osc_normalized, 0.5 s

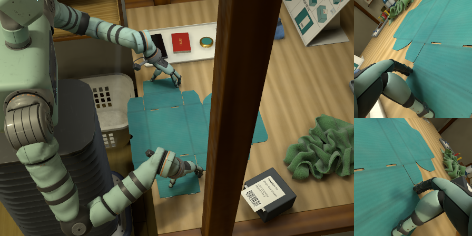R 437 -242 817, -9 -3 -100, 94 34 -9, 81, tips 13 -10 103, 18 89 104, 3 91 105. L 437 187 818, -9 3 -100, -93 34 9, 81, tips 13 10 103, 18 -89 104, 4 -91 105. Base. Camera 309 -953 2082, 9 60 -79, 99 -17 -1

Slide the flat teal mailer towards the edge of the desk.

[-0.008, 0.029, 0.104, 0.004, -0.017, 0.037, -0.89, 0.001, 0.050, 0.006, 0.001, -0.085, 0.004, -0.005, 0.008, -0.006, 0.047, 0.002, 0.069, -0.046, 0.005, 0.026, -1.00, 0.000, -0.025, 0.006, 0.000, 0.031, 0.006, 0.000, -0.009, -0.004, 0.000, 0.000, 0.000]
